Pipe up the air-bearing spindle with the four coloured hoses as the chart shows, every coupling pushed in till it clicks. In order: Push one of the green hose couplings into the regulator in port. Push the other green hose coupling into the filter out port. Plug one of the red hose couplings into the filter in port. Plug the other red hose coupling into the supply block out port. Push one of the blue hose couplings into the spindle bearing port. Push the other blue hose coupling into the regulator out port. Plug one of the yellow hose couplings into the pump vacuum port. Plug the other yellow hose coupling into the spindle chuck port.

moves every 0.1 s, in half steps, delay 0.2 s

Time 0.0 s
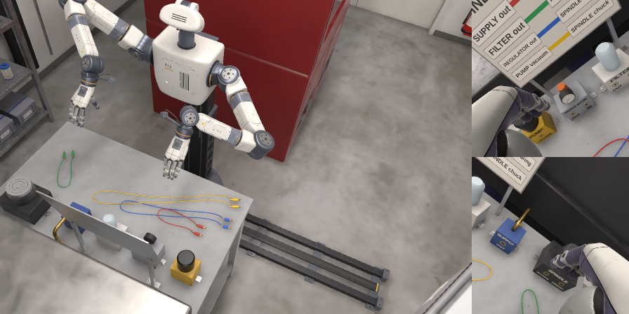C551 R373828555500600500458500409096t515488623i521606624m504606625r487607622l472604602e351749649 L467834499500600500542500591096t515512623i521394624m504394625r487393622l472396602e554819519

hold
Lm500502500
Li498500500m500519499r500511501l500502501
Li496500500m500544485r500542494l502524507
Li495500500m501555462r502563467l506554496
Lm502540457r503550448l507560468
Li498500500m502517470l505537455
Lm501503488l501510465
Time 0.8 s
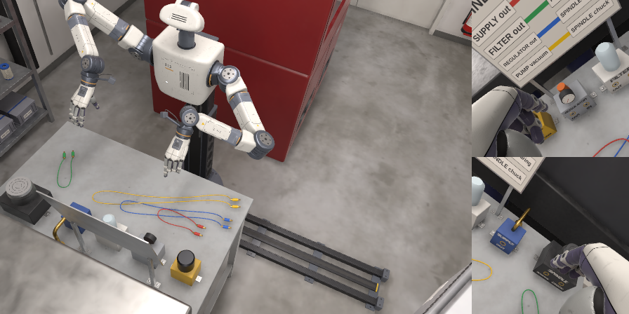C551 R373828555500600500458500409096t515488623i521606624m504606625r487607622l472604602e351749649 L467834499500600500542500591075t515512623i517395624m505448598r488451601l476439605e554819519

Lm500501494l500500486
Lt500499500i500501500m500500495r500499495l500499495
R492508506500502500500 L493508502t500488501i500511501l501499497
R479520516499506497500 L479522505500502500500t500485501i500513501
R458540534498516495500 L458546511501506503500t500491502i500509502
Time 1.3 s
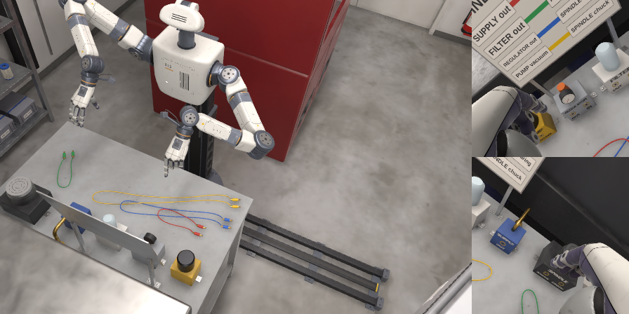C551 R373828555500600500458500409096t515488623i521606624m504606625r487607622l472604602e351749649 L467834499500600500542500591069t515511623i515396624m506457575r490460568l479461561e554819519

R435560551496524494500 L435570517503514503500t501476500i501525500m500500498r500500497l500500498
R416576564494528492500 L418588522502520505500t500494500i500506500m500500499r500500499l500501500
R410582568494528492500 L412594522502524505500t501480498i501519498m500500498r500500498l500500499
R413584567496522494500e486596586 L414594522504524508500t499509499i499489499m500500501r500500501l500500501
R420582565497516497500e507542564 L417594519504526508500i499490499
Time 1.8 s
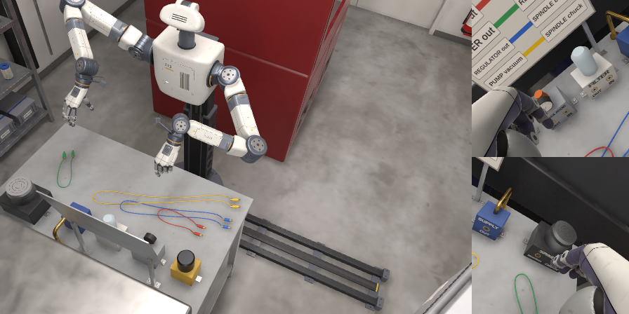C551 R359840565505600497445500417096t515488623i521606624m504606625r487607622l472604602e345761659 L454848502498600502550500587035t516488625i516419626m506456573r490460565l479461559e547826518

R422578564498510499500e520494545 L421594519506526508500m500500502
R423576562 L420594516506526508500t500505499r500500501
R431570556 L417598519506526508500
R447552543 L412598520504526508500e448542516
R467532527 L412600522506526506500e443538516
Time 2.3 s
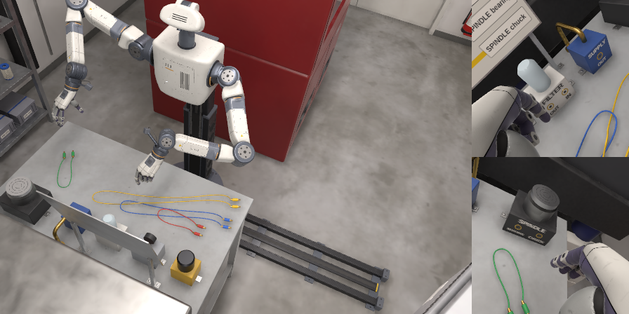C551 R341859579507600494437500423096t515488623i521606624m504606625r487607622l472604602e345772674 L434870507493600507567499574047t515495624i515411625m506456574r490460566l479461560e537838520

R485512512 L415600519506524506500e441536517
L421600519504522506500
L426598516504520506500
L438584514503514503500
L454564509
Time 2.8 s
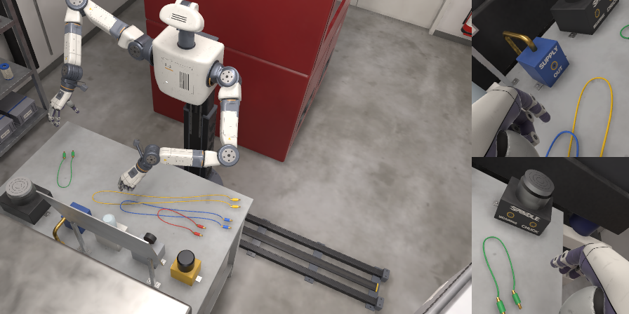C551 R335865584507600494436500423096t515488623i521606624m504606625r487607622l472604602e346771676 L414893512491599513581499559047t515496624i515411625m506456574r490460566l479461560e523847524

L475542506499502502500
R500500500
hold
hold
hold
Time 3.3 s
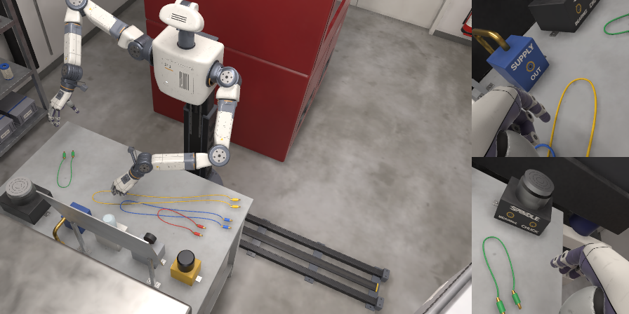C551 R335865584507600494436500423096t515488623i521606624m504606625r487607622l472604602e346771675 L406905513491598515583500555047t515496624i515411625m506456574r490460566l479461560e514852528

hold
B500493493
B500480479
B500465462
B502452448
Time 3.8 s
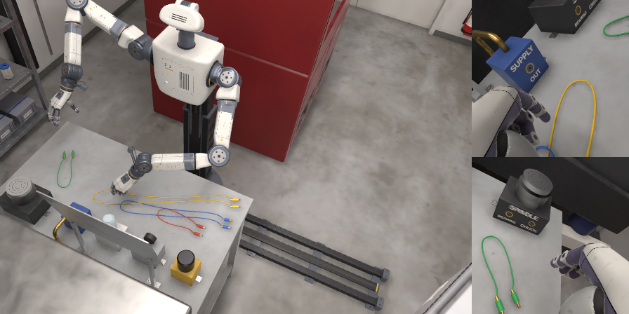C551 R333864586506600494435500424096t515488623i521606624m504606625r487607622l472604602e346771676 L404905514490598515584500554047t515496624i515411625m506456574r490460566l479461560e513852528

B504442439
R490506505 B506438435
B508440436
B510448442
B511458452
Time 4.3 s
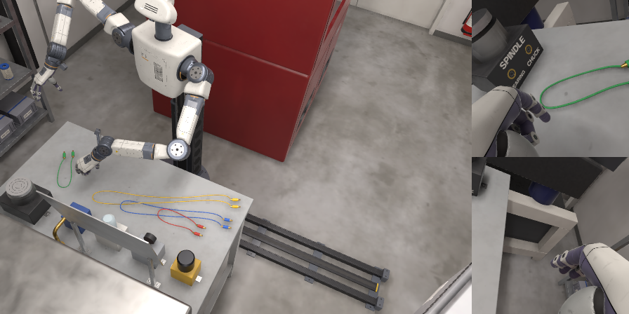C551 R300865627506600493421500438096t515488623i521606624m504606625r487607622l472604602e333771710 L355905543494598516593500536047t515496624i515411625m506456574r490460566l479461560e470852534

B509471466
B505485482
hold
hold
hold
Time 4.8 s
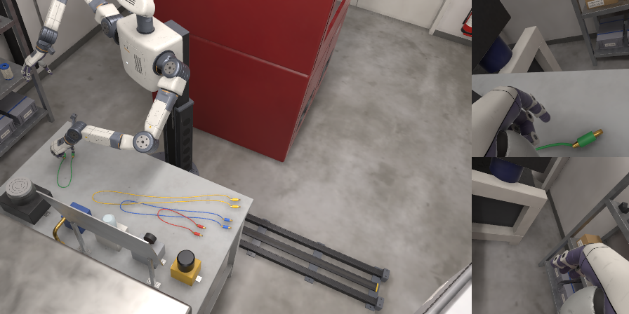C551 R283865654505600492414500449096t515488623i521606624m504606625r487607622l472604602e326771736 L327905564496599516597500524047t515496624i515411625m506456574r490460566l479461560e434852541

hold
hold
hold
hold
L503500499
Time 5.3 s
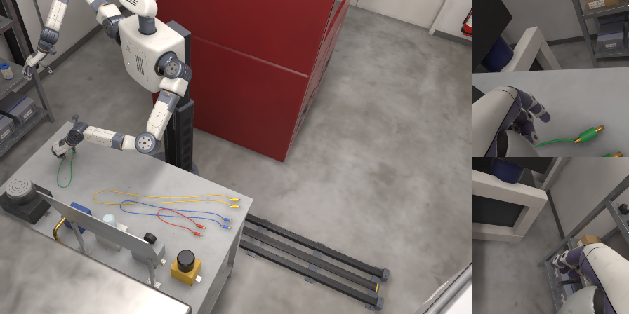C551 R285865653504600492414500449096t515488623i521606624m504606625r487607622l472604602e326771736 L328905563496598517597500524047t515496624i515411625m506456574r490460566l479461560e435852541

hold
hold
hold
L481506510
L465512522
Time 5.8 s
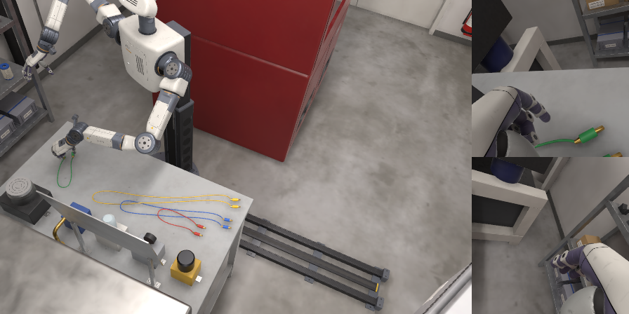C551 R285865653504600492414500449096t515488623i521606624m504606625r487607622l472604602e326771736 L328905563496598517597500524047t515496624i515411625m506456574r490460566l479461560e435852541

L451530531
L446546532
L457556525
L473552516
L489540507
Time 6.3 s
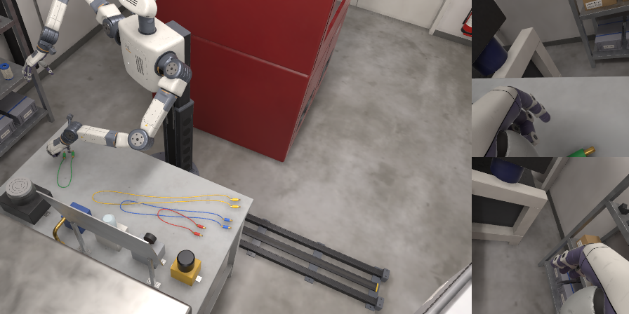C551 R285865653504600492414500449096t515488623i521606624m504606625r487607622l472604602e326771736 L319911568496598517597500524047t515496624i515411625m506456574r490460566l479461560e427854547

L497526501
L500514500
hold
hold
hold
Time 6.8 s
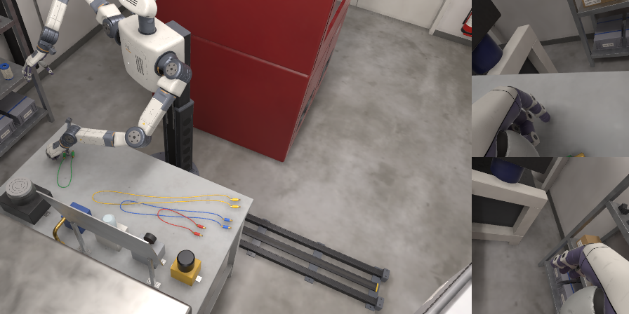C551 R285865653504600492414500449096t515488623i521606624m504606625r487607622l472604602e326771736 L317919570496598517597500524047t515496624i515411625m506456574r490460566l479461560e423856552

hold
L501504498t500497495i500505492
L501508498t500496493
L500512500t500496493i500503492
L499514502t500495491i500503492
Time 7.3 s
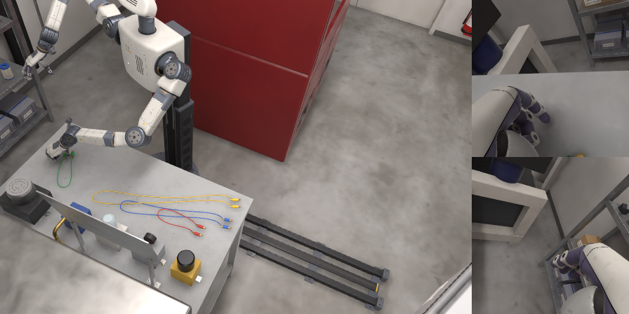C551 R285865653504600492414500449096t515488623i521606624m504606625r487607622l472604602e326771736 L317919569496598517597500524043t515494621i515415621m506456574r490460566l479461560e423856552

L499514502t500494491i500504492
L500514500t501494492i501505493
L500512500t501495495i501505497
L500512500t501495498i501505499
Lt500496499i500505500
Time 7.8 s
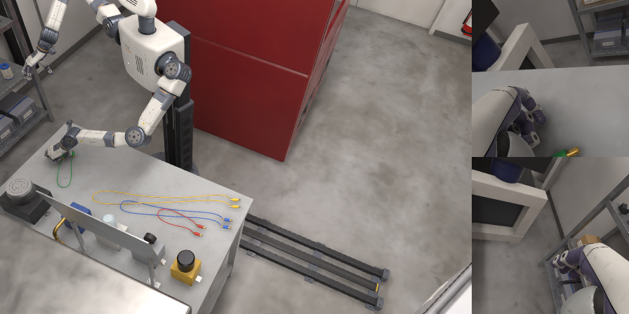C551 R285865653504600492414500449096t515488623i521606624m504606625r487607622l472604602e326771736 L316922569496598517597500524031t516485608i516422608m506456574r490460566l479461560e422857554

L500506500t500495500i500505500
Li501505500
Lt501497500i501505500
Li501505500
Lt500498500i500505500
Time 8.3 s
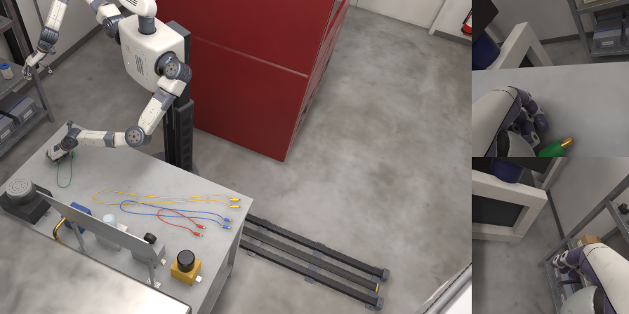C551 R285865653504600492414500449096t515488623i521606624m504606625r487607622l472604602e326771736 L317924570496598517597500524021t516479607i517430608m506456574r490460566l479461560e422858554

Lt500496500i500505500
Lt500496500i500505500
Lt501496500i501505500
Lt501496500i501505500
Lt501496500i501505500
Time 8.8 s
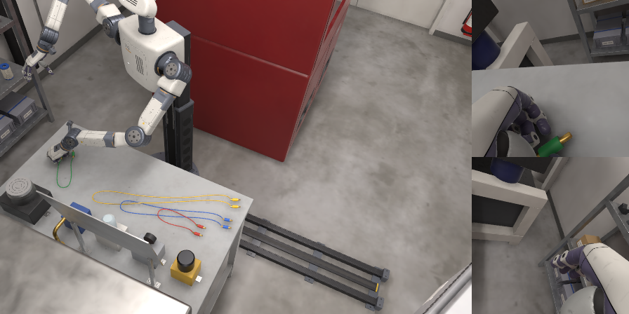C551 R285865653504600492414500449096t515488623i521606624m504606625r487607622l472604602e326771736 L317924570496598517597500524012t517474606i518437608m506457574r490460566l479461560e422858554

Lt500496500i500505500
Lt500496500i500505500
Lt500498500i500501500
Lt501491495i502509494m500500498r500500499l500500499
Lt502481489i504517487m500500497r500500497l500500497
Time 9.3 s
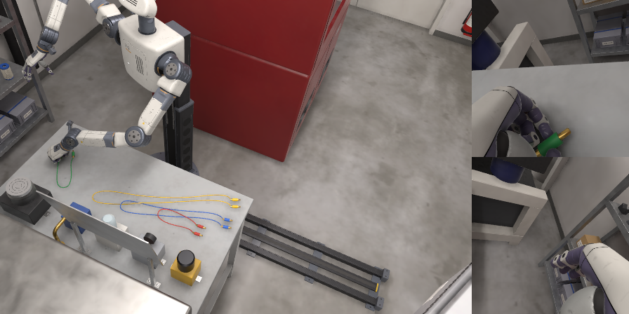C551 R285865653504600492414500449096t515488623i521606624m504606625r487607622l472604602e326771736 L316924570496598517597500524004t518469607i518443609m506457574r490460566l479461560e422858554

Lt503476484i506523481m500500497l501500497
Lt503478486i505523482m500500497r500500497
Lt503477487i506524482m500500497r500500497l501499498
Lm500500497r500500497l500500498
L505490498i506525481m500500497r500500497l500500498
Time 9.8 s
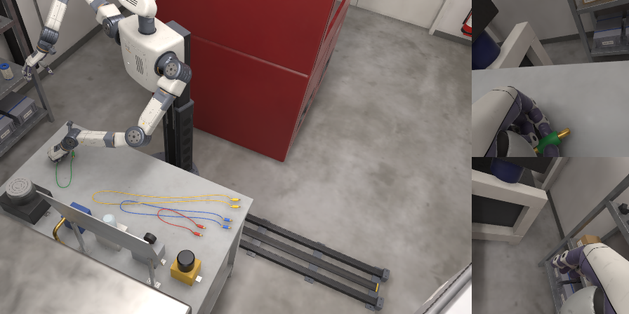C551 R285865653504600492414500449096t515488623i521606624m504606625r487607622l472604602e326771736 L317924570496598517597500524000t518465604i519444607m506456570r490460563l479461557e422858554

L512474491t503478486m500500497r500500497l500500498
L533454478500494500500e536490458
L561436458501484498500m500500497r500499498l500499498
L590430443503472497500
L602436434505460498500
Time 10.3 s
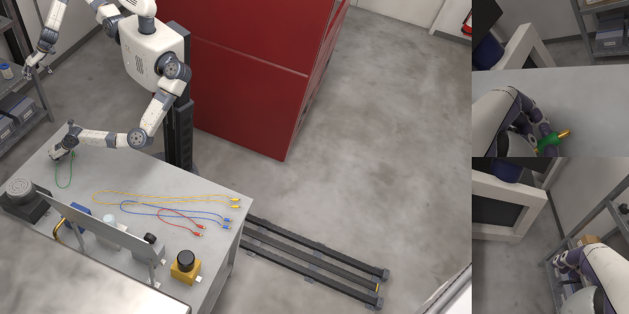C551 R284865653505600492414500449096t515488623i521606624m504606625r487607622l472604602e326771736 L320918567495599517596500526000t517465605i518443608m506456566r491460559l479460553e425857551

L607444432505452498500m500499498r499499499l500499499
L604452433505446498500
L604458433505444498500e593498476
L602464432507442498500i506525480r500499499e588496480
L601470432507440498500e583494487
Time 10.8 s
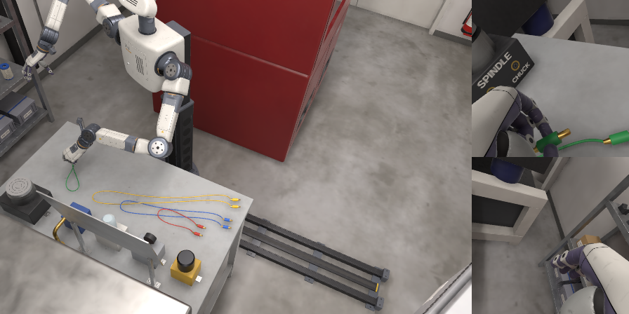C551 R285865653504600492414500449096t515488623i521606624m504606625r487607622l472604602e326771736 L344904552490598517581498558000t517465605i518443608m506455563r490459557l478458552e448857540

L602474432506438500500e581496493
L602478434506438500500
L600482433506440500500
L597486435506440500500
L600490433506438502500
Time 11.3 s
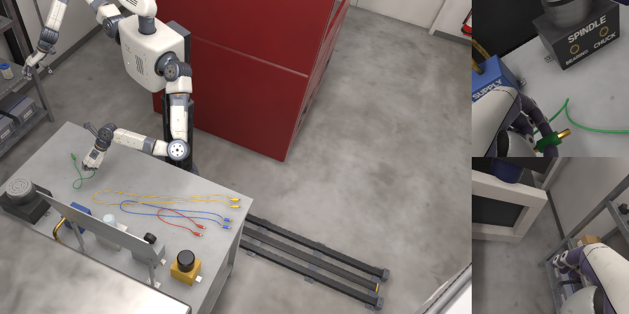C551 R285865653504600492414500449096t515488623i521606624m504606625r487607622l472604602e326771736 L368897537481597516545494589000t517465605i519443608m506455562r490458556l478458551e469856537

L599494435506438502500e565484502
L599496435506438502500e563480501
L597498435504440501500e558480504
L598502433503438503500e559482508
L598506433503438503500e554482509
